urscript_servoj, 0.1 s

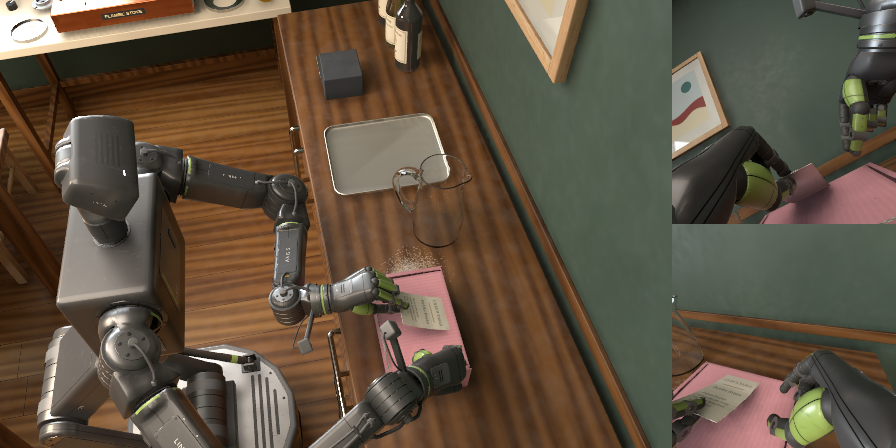R joints 67 59 -52 92 88 -56 38, 579 -242 137, 3 61 -79, 100 0 4, 17, tips 15 24 124, 15 69 125, 7 44 74, -10 41 66, -21 39 59. L joints 67 -2 -87 97 -29 -92 89, 535 -139 144, 85 -13 -51, -52 -4 -86, 0, tips 16 -40 124, 17 -51 125, 6 -44 66, -10 -41 59, -22 -40 54. Torso joints 373. Base. Camera 384 -753 1243, 4 60 -80, 99 -14 -6
servoj([1.1641, 1.0250, -0.9019, 1.6067, 1.5382, -0.9800, 0.6648]) # right
rq_move(209) # right
set_thumb([0.015, 0.024, 0.124]) # right
set_index([0.015, 0.069, 0.125]) # right
set_middle([0.007, 0.044, 0.074]) # right
set_ring([-0.010, 0.041, 0.066]) # right
set_little([-0.021, 0.039, 0.059]) # right
servoj([1.1639, -0.0283, -1.5103, 1.6998, -0.5123, -1.5996, 1.5498]) # left
rq_move(255) # left
set_thumb([0.016, -0.040, 0.124]) # left
set_index([0.017, -0.051, 0.125]) # left
set_middle([0.006, -0.044, 0.066]) # left
set_ring([-0.010, -0.041, 0.059]) # left
set_little([-0.022, -0.040, 0.054]) # left
set_torso([0.373])
set_base([0.000, 0.000, 0.0000])

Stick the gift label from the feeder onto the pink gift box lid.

servoj([1.1643, 0.9847, -0.9203, 1.6318, 1.4733, -0.9651, 0.7352]) # right
rq_move(208) # right
set_index([0.016, 0.069, 0.125]) # right
set_little([-0.021, 0.038, 0.060]) # right
servoj([1.1344, -0.0338, -1.4953, 1.7151, -0.4748, -1.6195, 1.5280]) # left
set_thumb([0.015, -0.045, 0.123]) # left
set_index([0.017, -0.045, 0.123]) # left
set_little([-0.021, -0.040, 0.055]) # left
